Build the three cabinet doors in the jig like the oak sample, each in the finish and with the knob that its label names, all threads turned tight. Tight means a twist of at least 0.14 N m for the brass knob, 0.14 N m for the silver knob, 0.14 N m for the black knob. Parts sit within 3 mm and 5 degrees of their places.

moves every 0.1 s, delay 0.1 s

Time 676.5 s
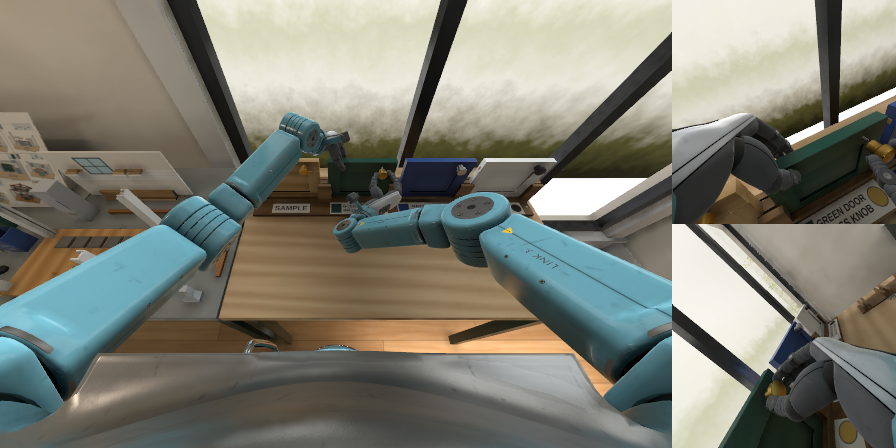C556 R536619371500500600600504500019t515527624i524561626m507562626e557576298 L505616384542591499500499400016t515469625i524439626m507438625e447578297 E500556

L500501500t503470488i497515494m499512494
L500502500i497516494m499513494
Li497517494
L499502500i498516494
hold
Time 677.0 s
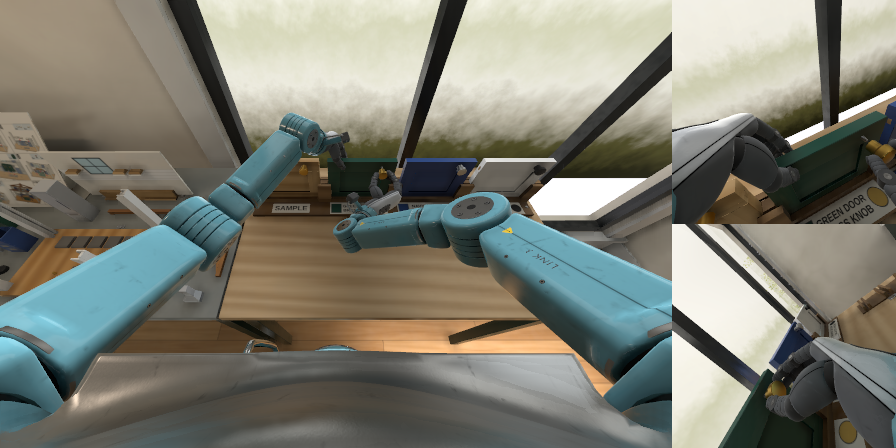C556 R536619371500500600600504500019t515527624i524561626m507562626e557576298 L505617384542591500500500400013t515467624i524439626m505439625e447578297 E500556

hold
Rt501511498i499492497m499496498
R501499501499500499500t501513497i499491497m499495498
R502499502t501514497
R502498504499500500500
R501499504
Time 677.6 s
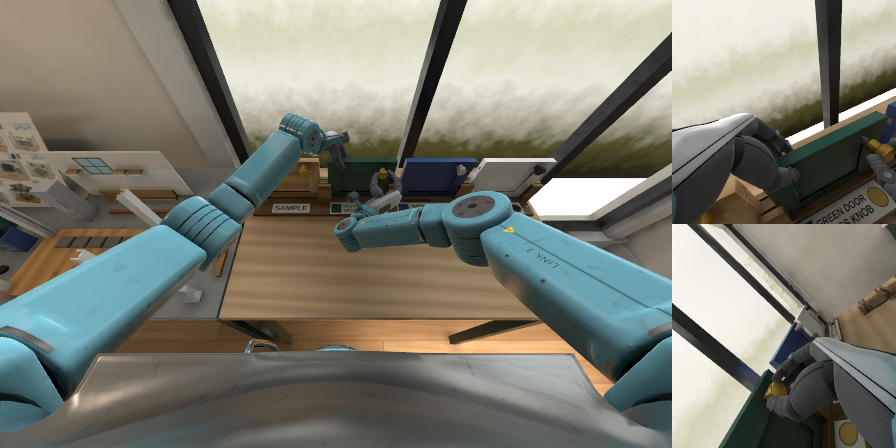C556 R536618371500501600600503500018t514527625i525560626m506562625e557576298 L505617384542591500500500400013t515467624i524439626m505439625e447578297 E500556

R500500505
R500501504
R500500504
R500500504
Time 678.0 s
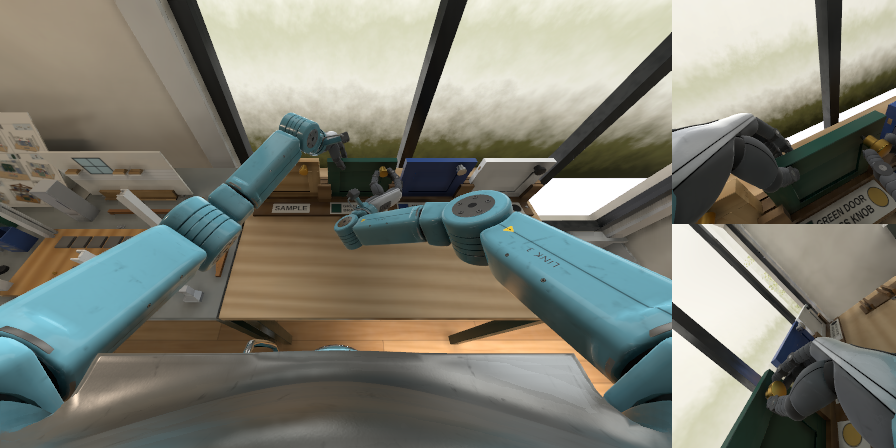C556 R536618373500501600600503500018t514527625i525560626m506562625e557576298 L505617384542591500500500400013t515467624i524439626m505439625e447578297 E500556

hold
hold
R500500502
R500500500t503513497i498491497
R499499498 L500502499
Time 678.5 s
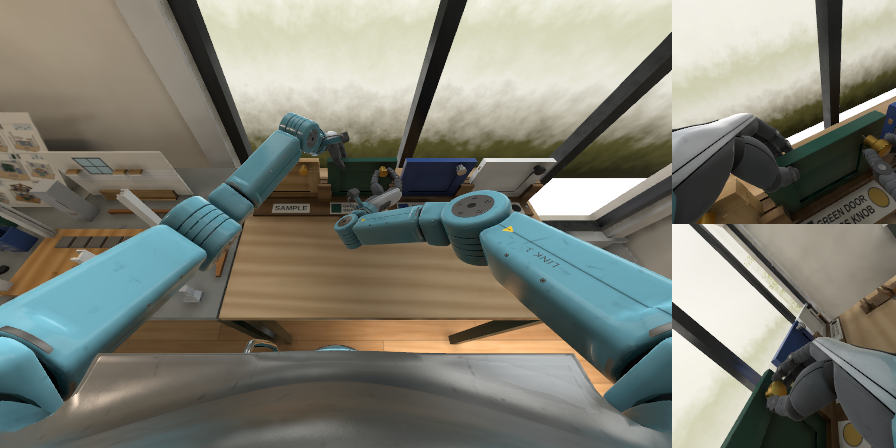C556 R536618373500501600600503500018t514527625i525560626m506562625e557576299 L505617384542591500500500400013t515466624i525439626m505438625e447578297 E500556

R499499498
R500500498
hold
hold
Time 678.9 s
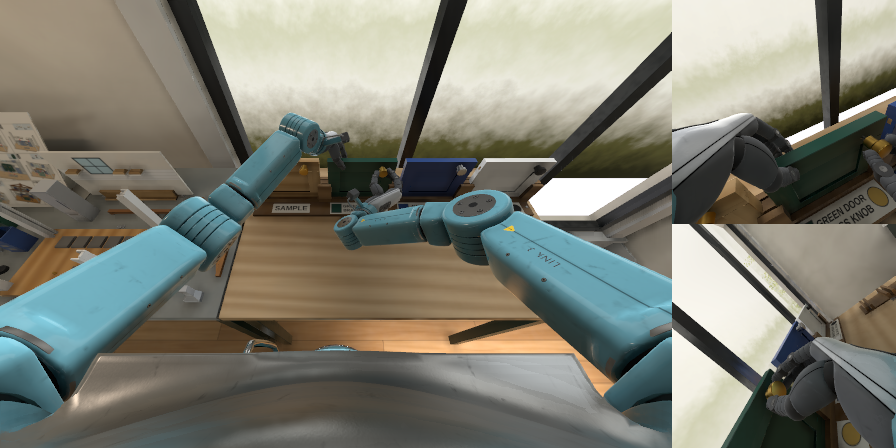C556 R536618372500501600600503500018t514527625i525560626m506562625e557576299 L505617384542591500500500400013t515467624i524439626m505439625e447578297 E500556

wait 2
R500500499t503514496
hold
R500500500
R500500502
